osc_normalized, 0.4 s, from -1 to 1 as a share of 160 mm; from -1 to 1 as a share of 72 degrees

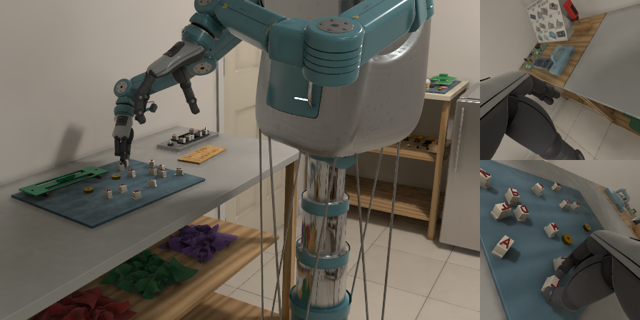R 331 -569 881, 0 0 -100, 64 77 0, 6, tips 15 32 125, 15 63 125, 6 43 73. L 469 56 1169, 0 0 -100, -100 0 0, 96, tips 15 12 123, 21 -106 124, 4 -106 125. Base. Camera 915 1009 1406, -51 -80 -31, -84 54 0

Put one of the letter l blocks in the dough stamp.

[-0.015, -0.011, 0.190, -0.001, 0.001, -0.010, 1.00, 0.004, 0.040, -0.015, 0.008, -0.040, -0.016, 0.000, 0.001, -0.022, 0.000, 0.000, 0.000, 0.000, 0.000, 0.000, -1.00, 0.000, 0.000, 0.000, 0.000, 0.000, 0.000, 0.000, 0.000, 0.000, 0.000, 0.000, 0.000]
